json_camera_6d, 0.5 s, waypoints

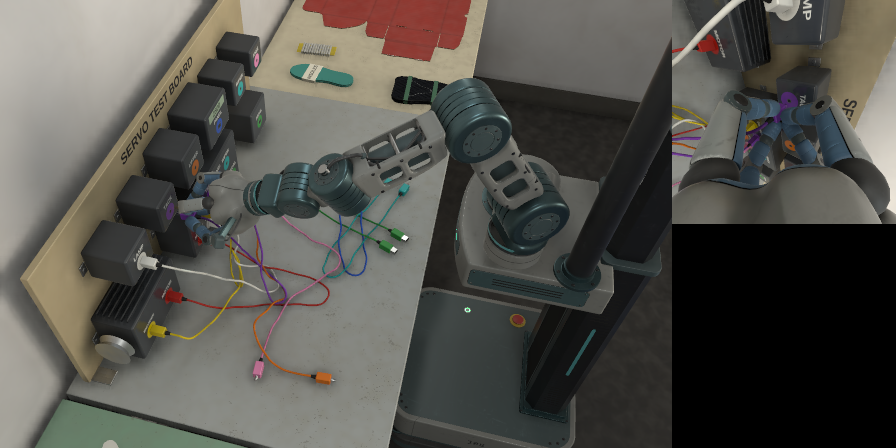R -264 -26 1174, -80 10 59, -9 -99 5, 10, tips 0 -20 155, 7 0 150, 0 9 150, -18 0 155. Base. Camera 1932, 1 -65 -76
{"arm": {"position": [-0.264, -0.026, 1.174], "rotation": [-0.592, 0.010, -0.806, -0.088, -0.995, 0.053], "gripper": 0.010, "thumb": [0.000, -0.020, 0.155], "index": [0.007, 0.000, 0.150], "middle": [0.000, 0.009, 0.150], "ring": [-0.018, 0.000, 0.155]}, "base": [0.000, 0.000, 0.000]}

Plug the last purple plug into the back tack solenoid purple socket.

{"arm": {"position": [-0.272, -0.027, 1.176], "rotation": [-0.588, 0.011, -0.809, -0.090, -0.995, 0.052], "gripper": 0.000, "thumb": [0.000, 0.013, 0.132], "index": [-0.026, 0.000, 0.118], "middle": [0.000, -0.025, 0.119], "ring": [0.027, 0.000, 0.115]}, "base": [0.000, 0.000, 0.000]}
